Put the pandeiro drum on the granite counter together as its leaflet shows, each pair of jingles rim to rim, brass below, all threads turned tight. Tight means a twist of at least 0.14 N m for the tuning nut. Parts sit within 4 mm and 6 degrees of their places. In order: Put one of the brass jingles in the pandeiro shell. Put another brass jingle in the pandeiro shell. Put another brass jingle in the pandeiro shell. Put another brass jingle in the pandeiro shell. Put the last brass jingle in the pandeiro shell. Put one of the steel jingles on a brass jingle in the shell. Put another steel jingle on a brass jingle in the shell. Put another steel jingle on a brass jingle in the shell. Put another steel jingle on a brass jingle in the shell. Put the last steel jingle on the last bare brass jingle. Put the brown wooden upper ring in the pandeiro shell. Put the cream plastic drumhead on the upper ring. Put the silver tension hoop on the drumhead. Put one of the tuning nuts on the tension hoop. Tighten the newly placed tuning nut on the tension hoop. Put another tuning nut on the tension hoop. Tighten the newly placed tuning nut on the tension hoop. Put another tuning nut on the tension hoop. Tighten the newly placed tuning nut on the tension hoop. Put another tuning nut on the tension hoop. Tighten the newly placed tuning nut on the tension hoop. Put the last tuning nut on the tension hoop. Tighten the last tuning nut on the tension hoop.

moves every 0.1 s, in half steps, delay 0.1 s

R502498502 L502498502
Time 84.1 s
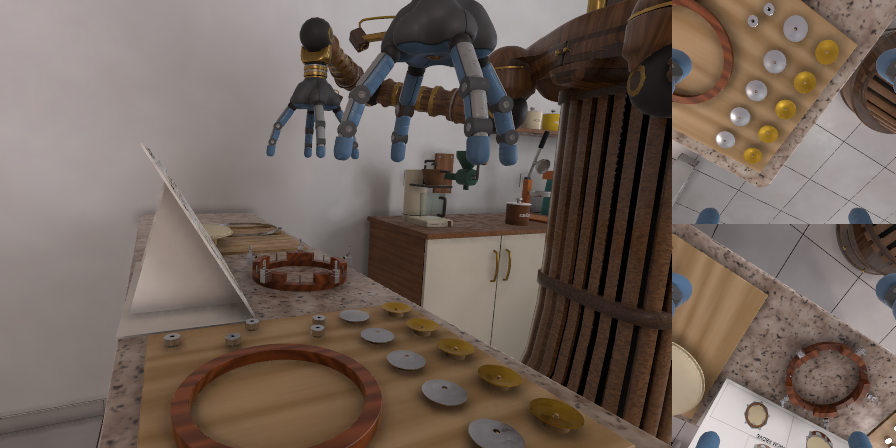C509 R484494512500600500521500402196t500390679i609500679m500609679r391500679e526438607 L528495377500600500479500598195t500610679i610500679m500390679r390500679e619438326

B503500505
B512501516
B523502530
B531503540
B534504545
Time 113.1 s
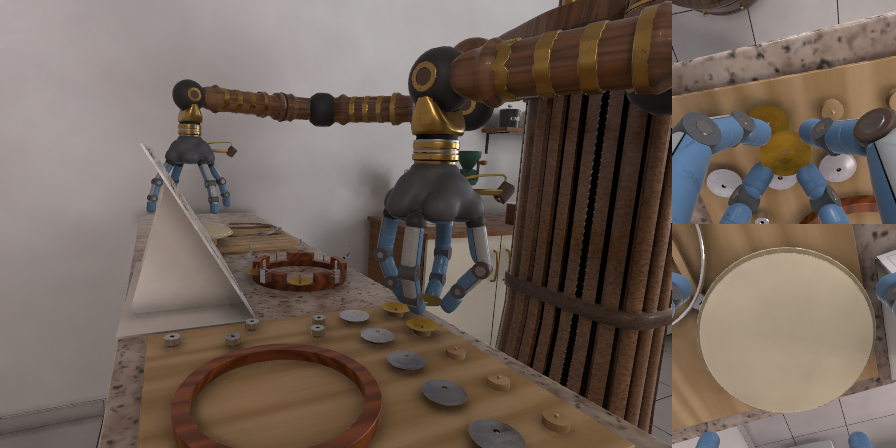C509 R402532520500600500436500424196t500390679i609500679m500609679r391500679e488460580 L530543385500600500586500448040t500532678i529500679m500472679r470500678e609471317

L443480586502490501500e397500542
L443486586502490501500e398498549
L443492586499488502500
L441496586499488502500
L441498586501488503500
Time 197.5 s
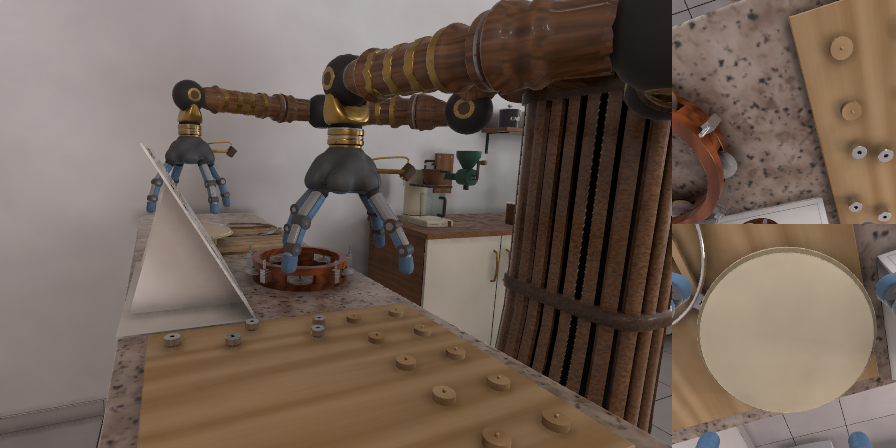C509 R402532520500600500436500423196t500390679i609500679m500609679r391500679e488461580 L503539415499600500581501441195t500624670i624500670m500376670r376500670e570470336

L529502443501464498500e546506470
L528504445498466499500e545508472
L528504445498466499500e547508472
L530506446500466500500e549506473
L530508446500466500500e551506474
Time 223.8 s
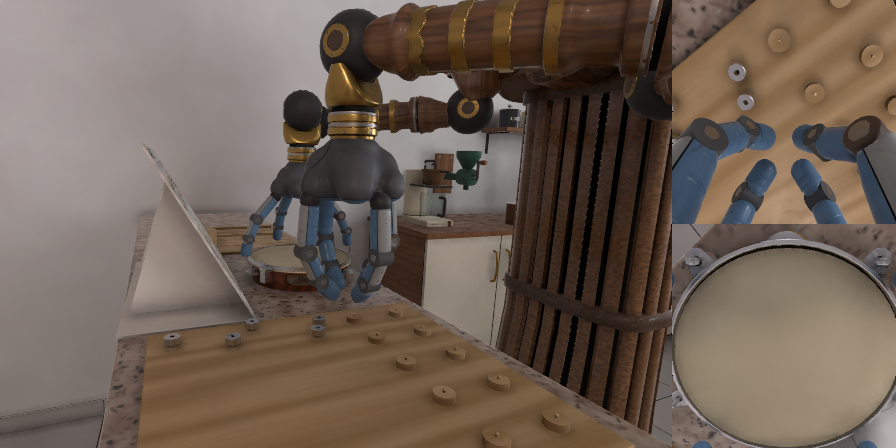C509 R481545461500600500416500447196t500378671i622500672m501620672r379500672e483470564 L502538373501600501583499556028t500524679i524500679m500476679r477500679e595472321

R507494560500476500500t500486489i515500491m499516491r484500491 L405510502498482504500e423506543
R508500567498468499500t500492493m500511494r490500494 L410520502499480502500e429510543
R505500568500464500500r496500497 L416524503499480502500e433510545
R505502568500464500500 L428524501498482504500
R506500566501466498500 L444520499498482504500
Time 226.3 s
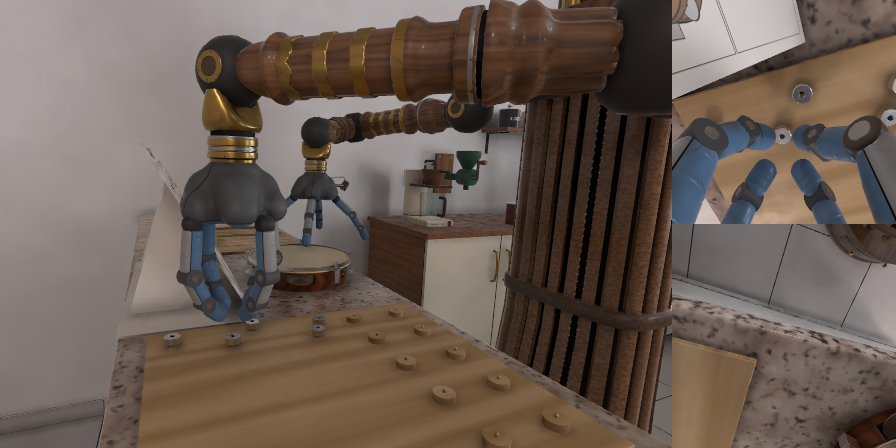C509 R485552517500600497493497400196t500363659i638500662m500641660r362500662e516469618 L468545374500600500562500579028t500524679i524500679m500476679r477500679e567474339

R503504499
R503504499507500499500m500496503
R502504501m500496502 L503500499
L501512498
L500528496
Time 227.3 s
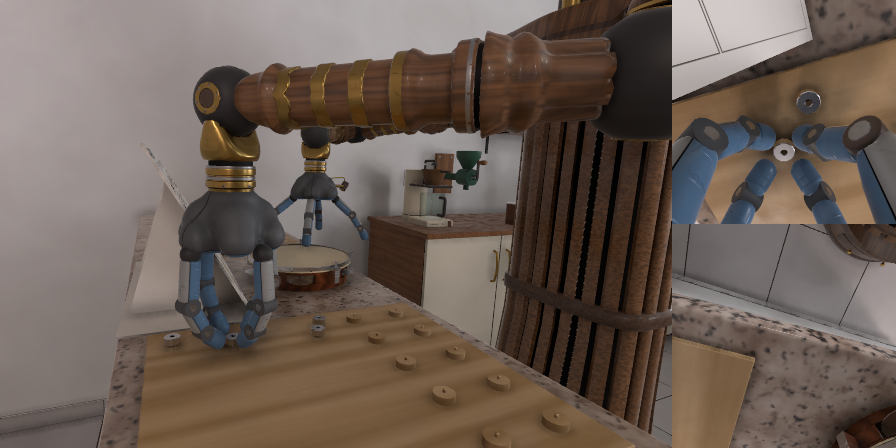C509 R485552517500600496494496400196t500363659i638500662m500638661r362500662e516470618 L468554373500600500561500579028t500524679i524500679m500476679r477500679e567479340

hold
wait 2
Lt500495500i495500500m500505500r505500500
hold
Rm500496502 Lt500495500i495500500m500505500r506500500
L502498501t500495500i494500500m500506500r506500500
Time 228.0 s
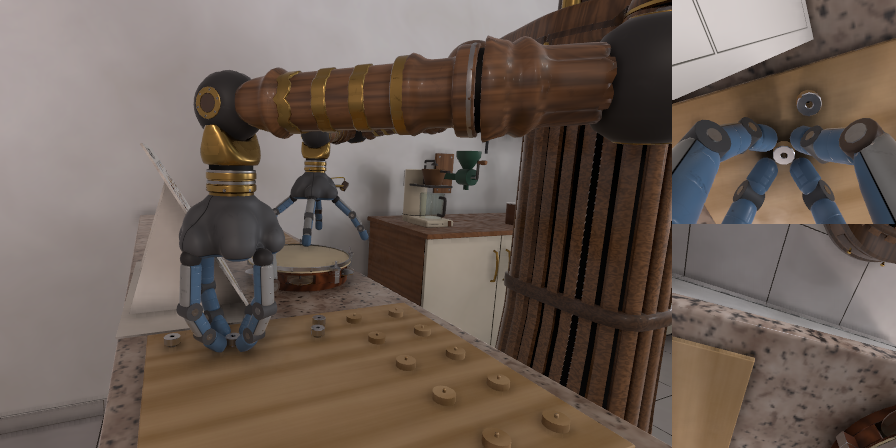C509 R485552517500600496494496400196t500363659i638500662m500638661r362500662e516470618 L468555373500600500561500579022t500520679i521500679m500479679r480500679e567480340

Lt500495500i494500500m500506500r506500500
Lt500499499i497500498m500503498r503500498
Lt500496497i493500495m500507495r508500495
Lt500494495i490500493m500510493r511500492
L503492499i491500495m500509495r510500494
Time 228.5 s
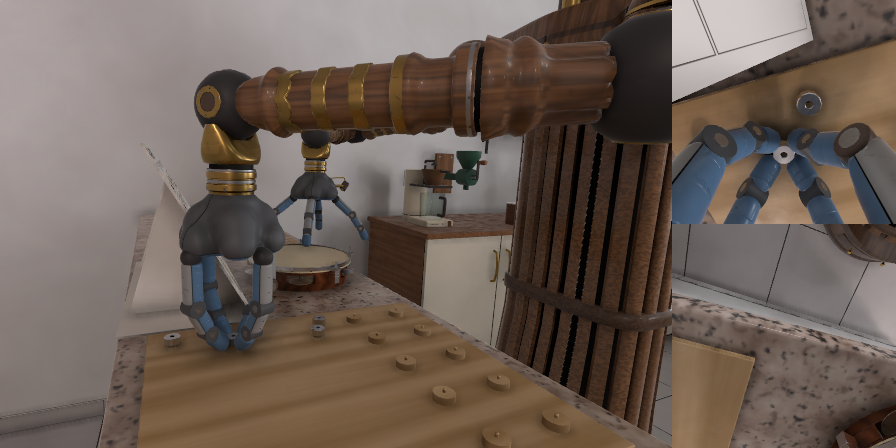C509 R485552517500600496494496400196t500363659i638500662m500638661r362500662e516470618 L468555373500600500561500579017t500518679i518500679m500482679r482500680e567480340

L503478499t500494497e496486500
L508462501500492500500m499508496r509501496e497478497
L517448505500476500500t500497499i494499497m499505498r506501498e503478493
L537444516500464500500r505502498e516478483
L563450532500458500500i493498497m499506497r506502497
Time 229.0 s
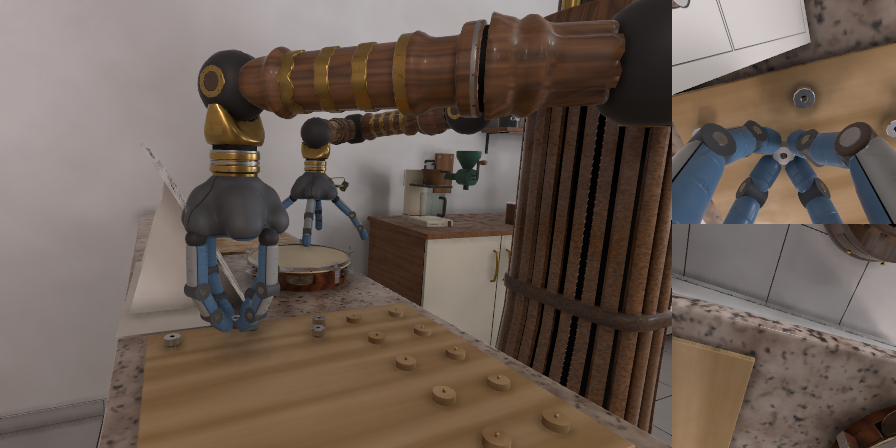C509 R485552517500600496494496400196t500363659i638500662m500638661r362500662e516470618 L469548374500600500554500584015t500517678i518501679m501483678r483499679e568476338

L565462552500456500500t500496497i492498496r508502495
L541470577501454498500t500495497m499507496
L512480597502454496500i491499495m499508496r509501495e464498528
L490488604501456498500e443496545
L477492603501456498500e438498554
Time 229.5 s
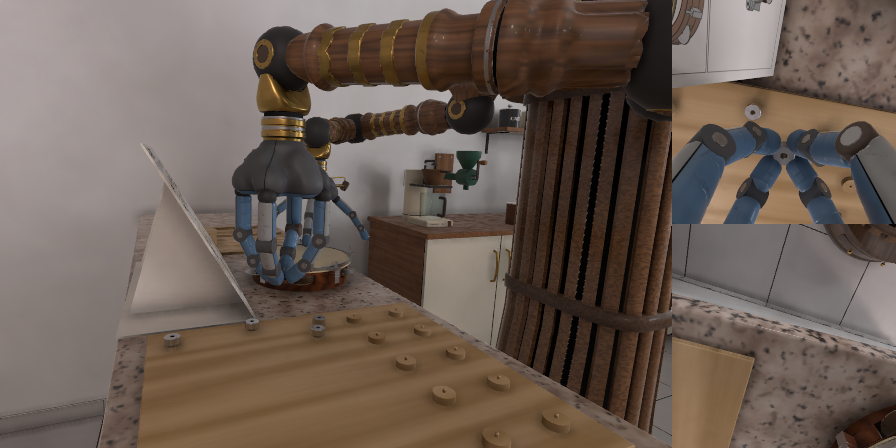C509 R485552517500600497493497400196t500363659i638500662m500638662r362500662e516470618 L481538391499600500514500599015t500517678i517500679m500483678r483500678e570474336

L471496601501456498500
L469496598500454500500
L469496598500454500500e440502568
L467496597502458501500e440498572
Rm499497502 L464496598501462503500e442500577
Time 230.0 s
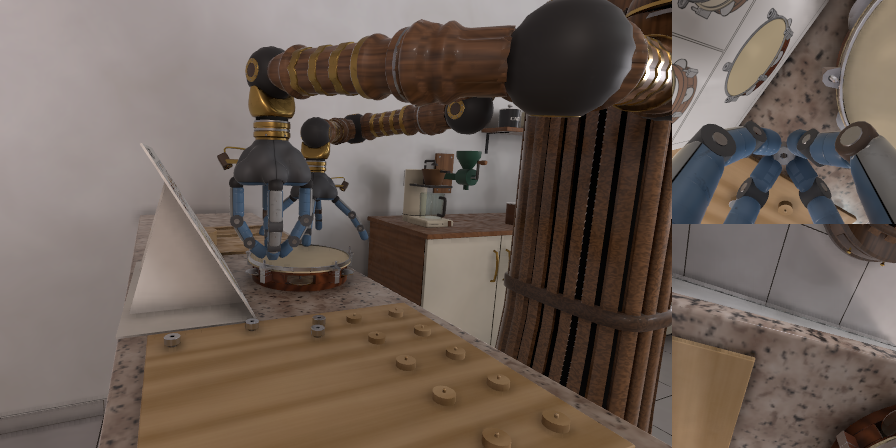C509 R485552517500600496494496400196t500363659i638500662m500638662r362500662e516470618 L472537419501600500471501596015t500517678i517500678m500483678r483500678e552473353

L465496596499472502500e444500583
L465496596e451496583
L466496594501498503500e455496583
L468496593e458496586
L471498581e465496581
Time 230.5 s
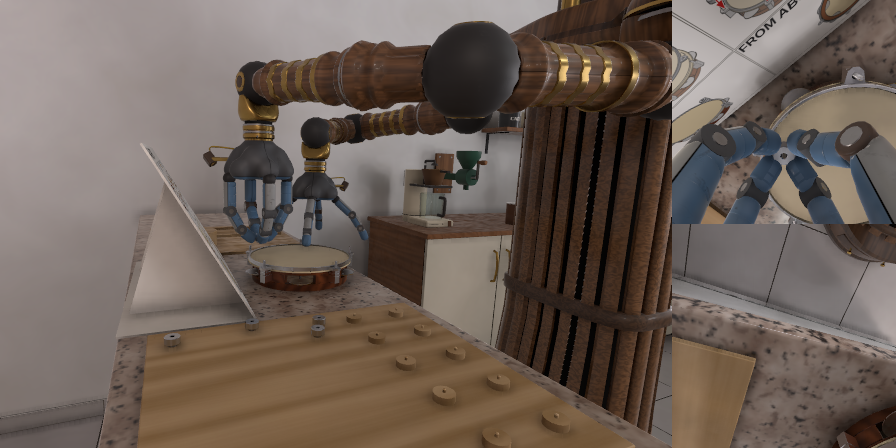C509 R485552517500600496494496400196t500363659i638500662m500639661r362500662e516470618 L461536447501600500451501587015t500517678i517500678m500483678r483500678e538472376

L477498568e471496572
L483498549e481498555
Rm500495503 L490496533
L496496518t500496498i493500497m499506497r507501497
Lt500497499i494500498m499505498r506501498
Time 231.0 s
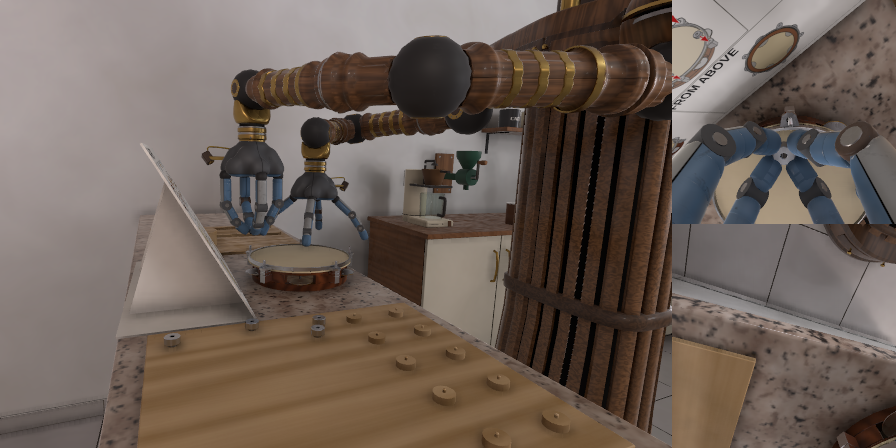C509 R485552517500600496494496400196t500363659i638500662m500639661r362500662e516470618 L455536464500600500451500587015t500517678i517500678m500483678r483500678e531471393

Li494500497
Lr506501497
Lt500496498
Rm499495503 L497504501
L492512503500498500500
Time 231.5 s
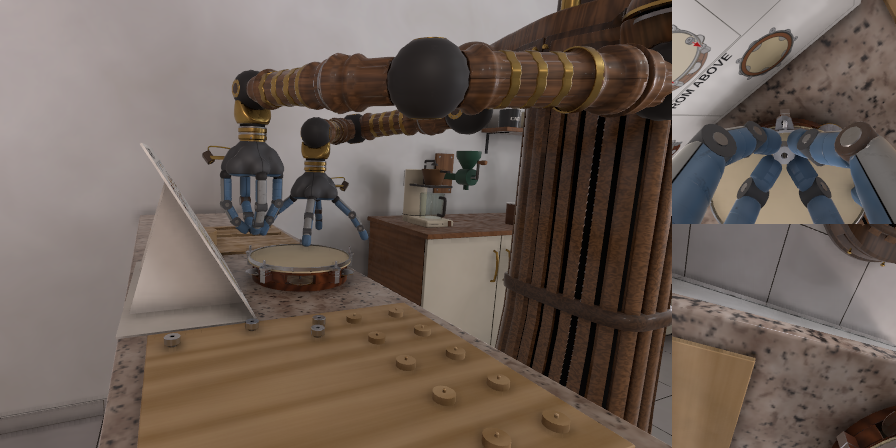C509 R485552517500600496494496400196t500363659i638500662m500639661r362500662e516470618 L455536465500600500452500587015t500518679i517500679m500483679r483500679e531471393

L494518504
L497522501
L501520498
Rm500494503 L503514499
L503508499
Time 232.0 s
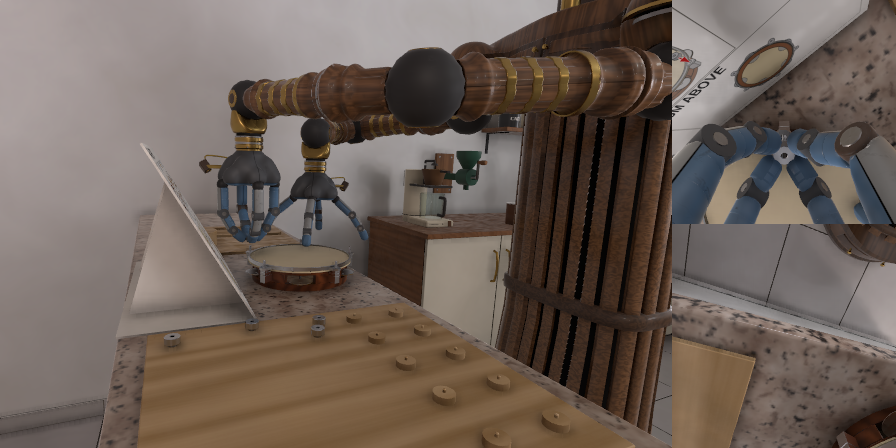C509 R485552517500600496494496400196t500363659i638500662m500639661r362500662e516470618 L453541466500600500451500587015t500518679i517500679m500483679r483500679e531474396

L504508500
L503510499
L503512499
L504514500t500496498m500506497r507501497
Rm500496503 L504514500t500495497i493500496m501507496r508500496
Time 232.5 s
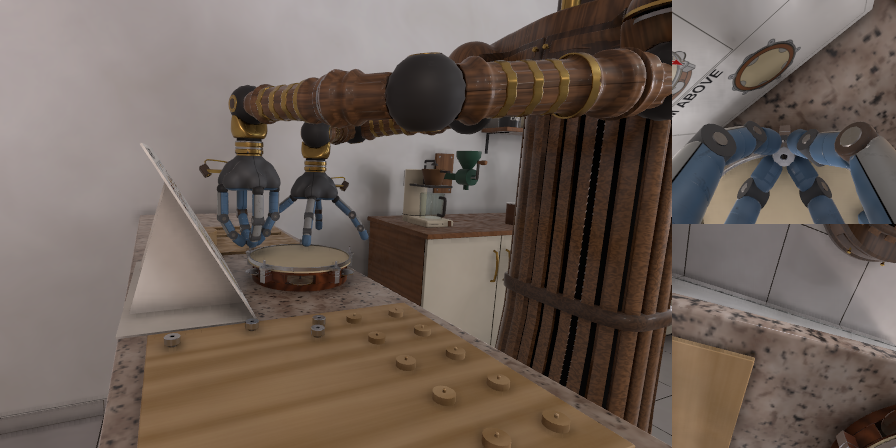C509 R485552517500600496494496400196t500363659i638500662m500637662r362500662e516470618 L453543466500600500451500587015t500518678i517500678m499483679r483501679e531475396

Rm500496502 Li492500496
Rm500496502
L501500498r508499496
Li492501496m501508496
hold
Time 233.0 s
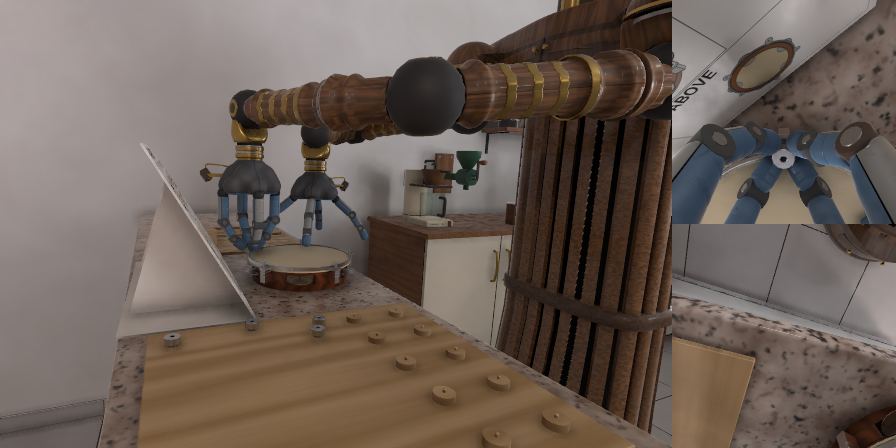C509 R485552517500600496494496400196t500363659i638500662m500638662r362500662e516470618 L453545466500600500451500587014t500517678i517500678m499483678r484501679e531476396

Rm500497502 Lt500498499i496500498m500504498r504500498
Lt500499500i500499500m499500500r500501500
Lt500501500i501500500m500499500r499500500
Lt500502500i502500500m500498500r498500500
Lt500502500i502500500m501497500r498500500
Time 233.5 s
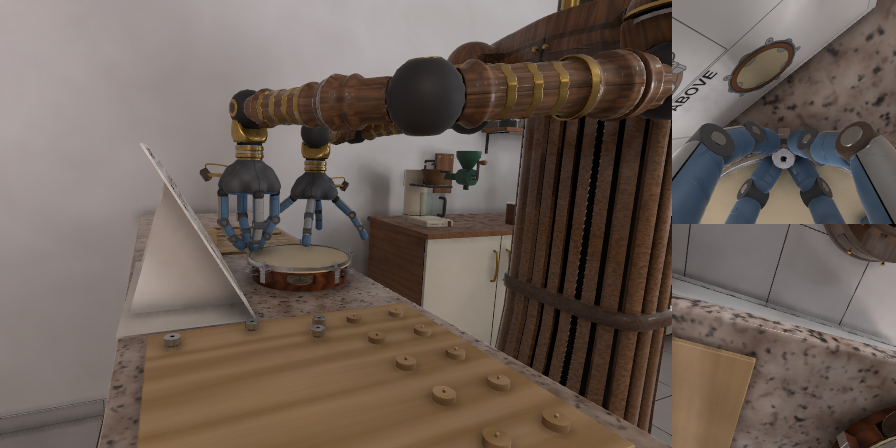C509 R485552517500600496494496400196t500363659i638500662m500638661r362500662e516470618 L453545466500600500451500587017t500518678i519500679m499482679r483501679e531476396

Lt500503500i503500500m501497500r497500500
Rm499496503 Li503500500m501496500r496500500
Lm500496500r495500500
Lm500496501
Li501500500r496500501
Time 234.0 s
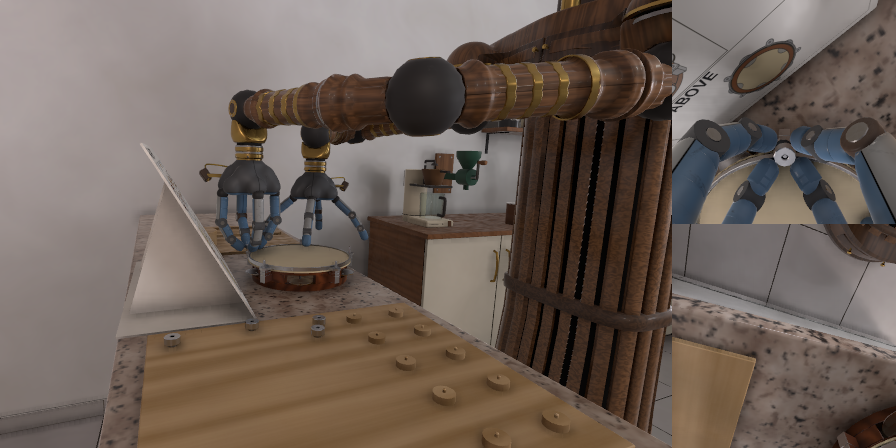C509 R485552517500600496494496400196t500363659i638500662m500639661r362500662e516470618 L453545466500600500451500587023t500522678i522500678m500479678r479501678e531476396

Lm500497501
L503498499
Rm500494504 Lr499500501
L503498499
Lr500500501
Lm500501500
Lm500502500r501500501
Lt500496500i496500500m500505500r505499500
L504500500r506499499
L504500500500510500500i496500500m500505500r506499499e498494506
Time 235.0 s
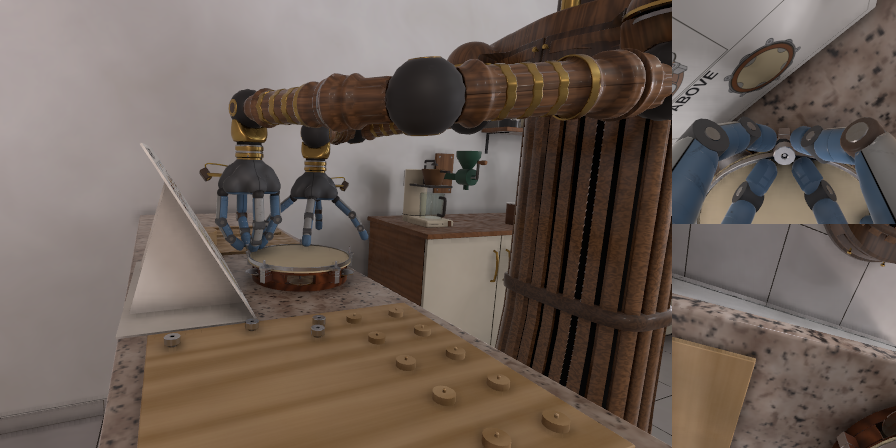C509 R485552517500600496494496400196t500363659i638500662m500639661r362500662e516470618 L453545466500600500451500587024t500521678i522500679m500478679r478501679e531476396

Rm499494504 L503500499500528500500m500503500r502499500
L503498499500552500500t500498499i496500498m500504498r505499498
L503498499500574500500t500494497i491500495m501508495r509499495e500496504
Rm500493504 L503500499500588500500t500492495i488501493m501512493r513499492
L503498499500592500500m501511494e500494504
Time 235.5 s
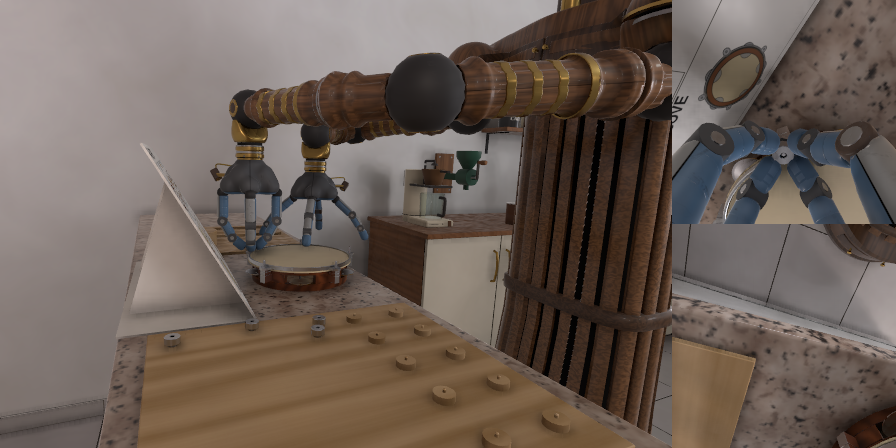C509 R485552517500600496494496400196t500363659i638500662m500639661r362500662e516470618 L453545466500600500487500599016t500518678i518500678m499482678r483501679e531475396

L503496499502590501500t500493496
L501496498502590501500r511500494e498494504
L503496499500592500500i489500494
Rm500495503 L503496499500592500500
L503496499500590500500e497492507
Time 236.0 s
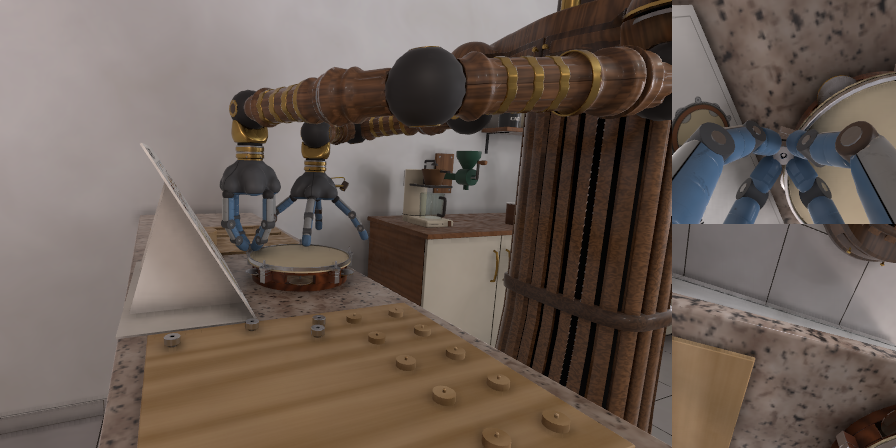C509 R485552517500600496494496400196t500363659i638500662m500637662r362500662e516470618 L453545466500600500569500573014t500517677i517500678m500483678r484500678e531473395

L503496499500590500500
L503496499500592500500
L503496499502592501500e498496506
Rm500496503 L503496499502590501500
L503496499500590500500
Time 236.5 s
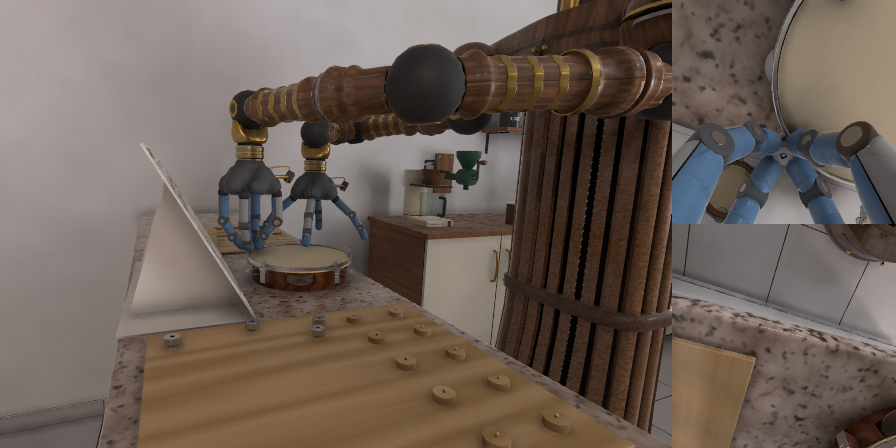C509 R485552517500600496494496400196t500363659i638500662m500637662r362500662e516470618 L453545466500600500600500492014t500517677i517500678m500483678r484501678e531472395

L503496499500592500500e495496511
L503496499500592500500
Rm499495503 L504496500500590500500m500510495r511501494e496492509
L504496500500590500500
L503496499500592500500
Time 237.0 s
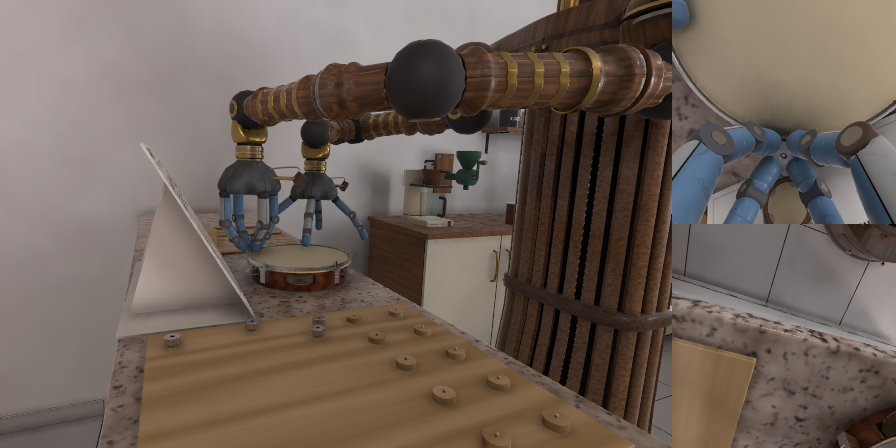C509 R485552517500600496494496400196t500363659i638500662m500639661r362500662e516470618 L453545466500600500557500418014t500517677i517500678m500483678r484501678e531471395

L503496499500592500500e499500508
L503496499500590500500
L503496499502590501500e497498507
L504496500502590501500
Rm500495503 L504496500499592502500e497492507
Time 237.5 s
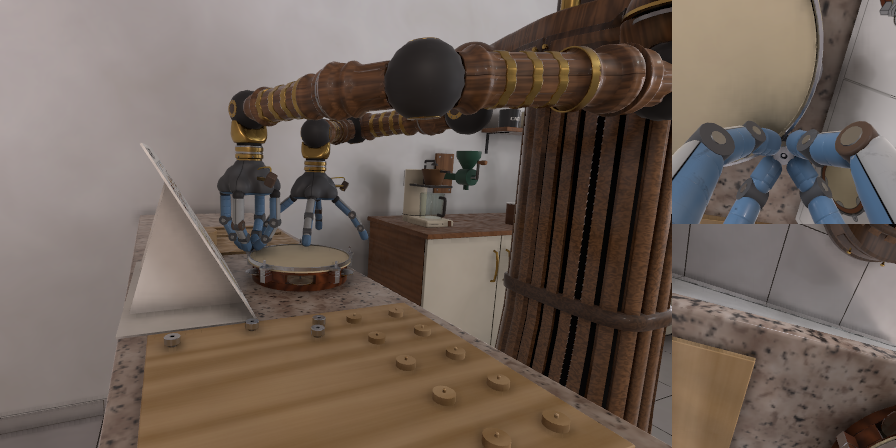C509 R485552517500600496494496400196t500363659i638500662m500638662r362500662e516470618 L453545466500600500473500404014t500517677i517500678m500483678r484501678e531470395

L503496499499592502500
L503496499500590500500
L503496499500590500500e499502506
L503496499500592500500
L503496499502592501500e498494504
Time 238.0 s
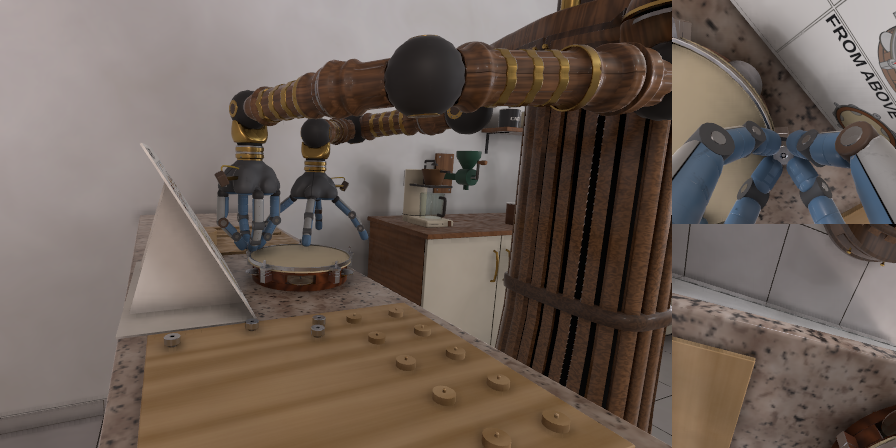C509 R485552517500600496494496400196t500363659i638500662m500638662r362500662e516470618 L453545466500600500408500460014t500517678i517500678m499483678r484501678e530470395

L503496499502590501500
Rm500496503 L503496499500590500500
L503496499500592500500e499500508
L503496499500576500500
L503496499499540502500
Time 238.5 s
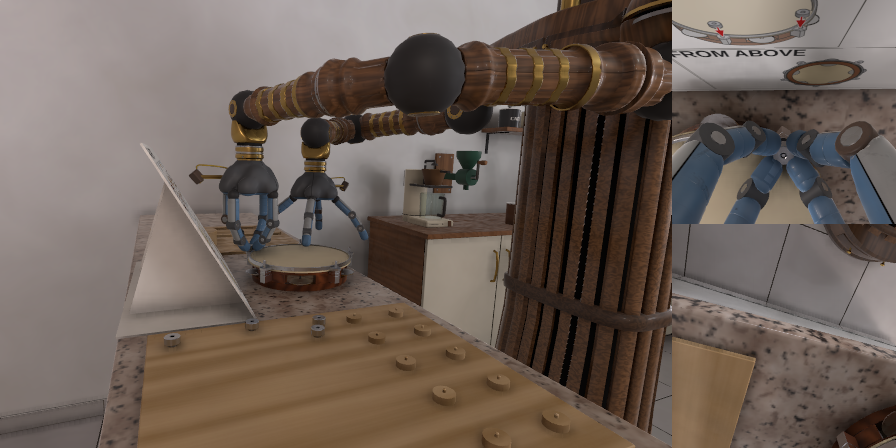C509 R485552517500600496494496400196t500363659i638500662m500639661r362500662e516470618 L453545466500600500412500547014t500517678i517500678m499483678r484501678e530469395

hold
Lt500496498i494500497m502506496r507499496
Rm500494504 Lt500495498i493500497m502507496r508499496
Lt500494497i491501495m502509495r510499495
Lt500495497i492501496m502508496r508500496
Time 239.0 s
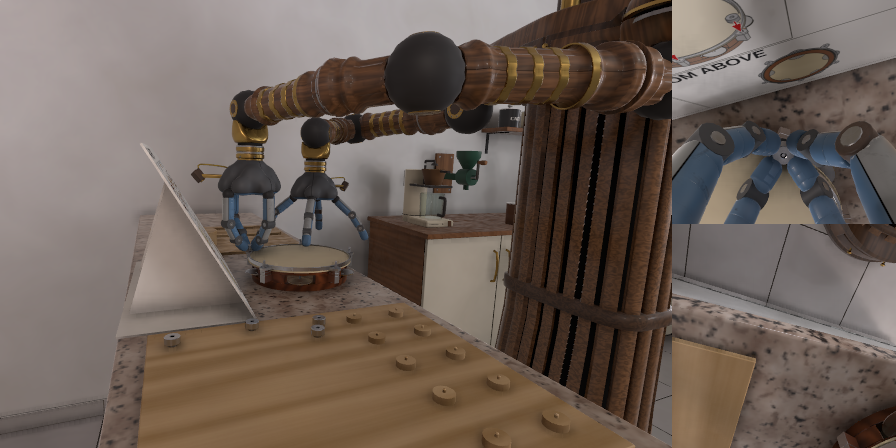C509 R485552517500600496494496400196t500363659i638500662m500639661r362500662e516470618 L453545466500600499421500561015t500517678i518500678m499483678r484502678e530469395

L503496497i493501496m501506496r507500496
L503494497t500496498m501506497
hold
Li493500496
Rm500493504
L503496499
Li494500497m501505498r506500497
L503494499t500498499i498500499m500502499r502500499
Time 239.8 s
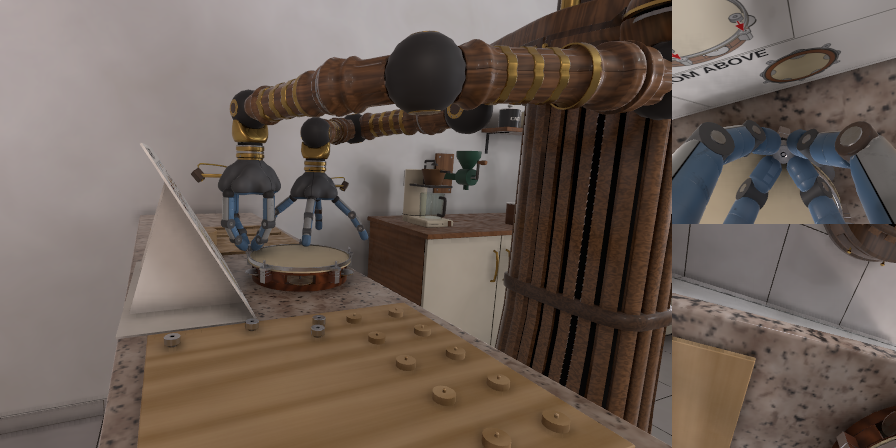C509 R485552517500600496494496400196t500363659i638500662m500638662r362500662e516470618 L453545466500600499421500561015t500517678i518500678m500483678r484502678e530469395

L503492499t500501500i501500500m500499500r499500500
L503494499500490500500r499500500
L503498499500474500500t500503500i502500500m500498500r498500500
L503500499500448500500t500503500i503500500m500497500r497500500e500500504
L503498499502422501500t500503500
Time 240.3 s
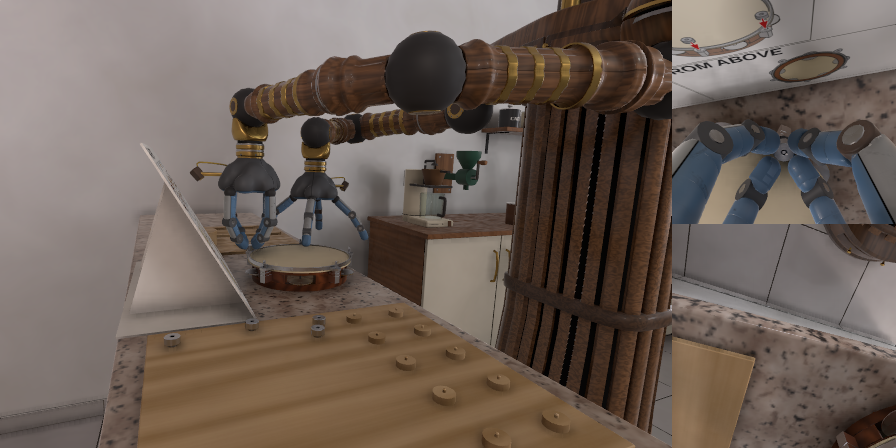C509 R485552517500600496493496400196t500363659i638500662m500638662r362500662e516470618 L453544466500600499413500549018t500519678i519500678m500482678r482502678e530469395

L503498499500410500500t500502500m500497500r496499500e500500504
L503498499500408500500t500502501i502500501m500497501r497499501
L503498499500408500500r497499501
Rm501495504 L503498499500408500500i502500501r498499501e499506506
Rm501495503 L503498499500408500500
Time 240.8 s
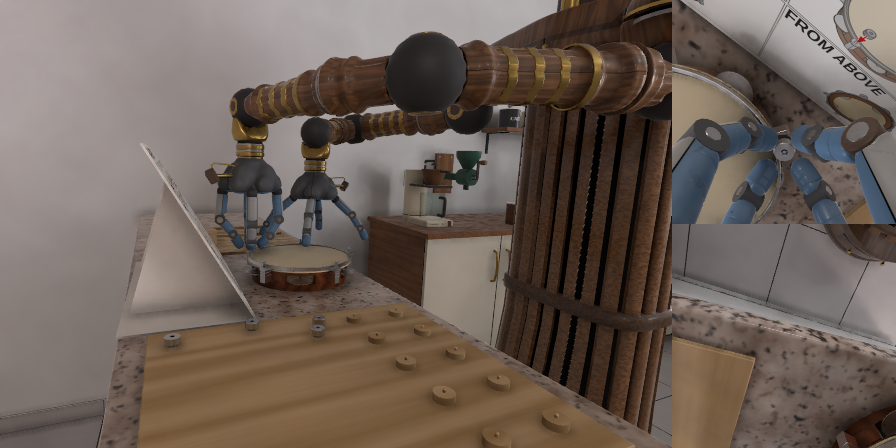C509 R485552517500600496493496400196t500363659i638500662m500638662r362500662e516470618 L453544466500600500406500465025t500523679i522500678m500478678r478501678e531469395

L503498499500410500500e495502511
L504500500500410500500
L503498499500408500500e499504506
L503498499500408500500
L503498499500408500500e495502511
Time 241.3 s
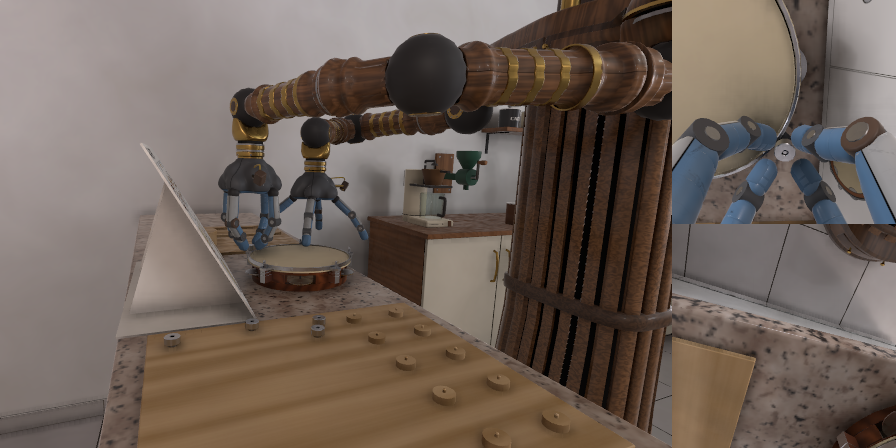C509 R485552517500600496493496400196t500363659i638500662m500638661r362500662e516470618 L453544466500600500469500405026t500523679i523500679m500478678r477500679e531469395

L503500499500408500500
L503498499500408500500e499506506
L503498499500408500500
L503498499500408500500e499504506
L503498499500408500500
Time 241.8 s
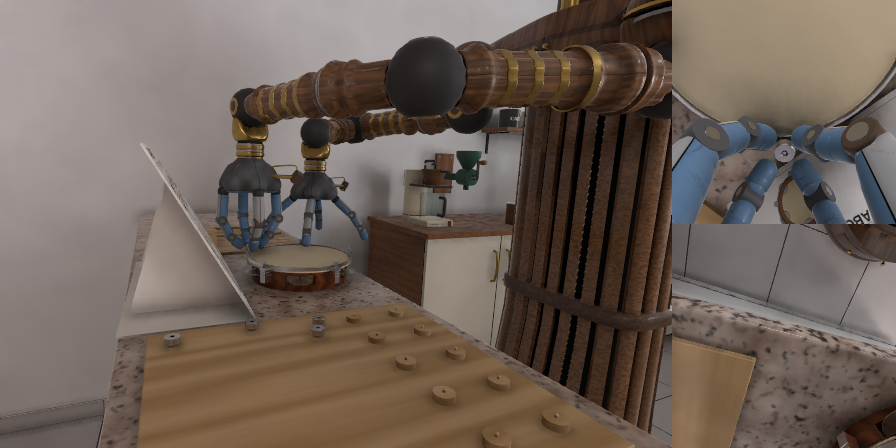C509 R485552517500600496493496400196t500363659i638500662m500638661r362500662e516470618 L453544466500600500555500417026t500523679i523500679m500478678r477500679e531470395

Rm500495504 L503496499500408500500e499504506
L503498499500408500500
L503500499500410500500e499504506
L503500499500410500500
L503498499500408500500e500502504
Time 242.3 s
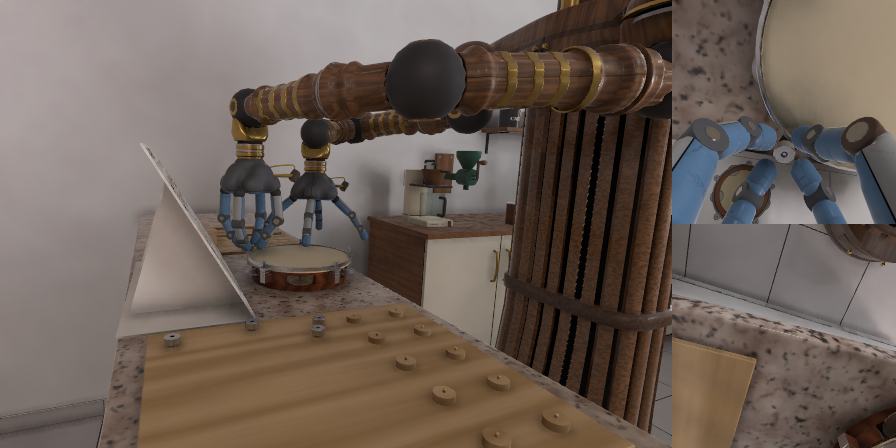C509 R485552517500600496493496400196t500363659i638500662m500640661r362500662e516470618 L453544466500600500600500491026t500523679i523500679m500478678r477500679e531471395

Rm500493505 L503498499500408500500
Rm500492505 L503498499500408500500
L504498500500408500500e499506506
Rm500492505 L503500499500408500500
L503498499499408502500e500506504
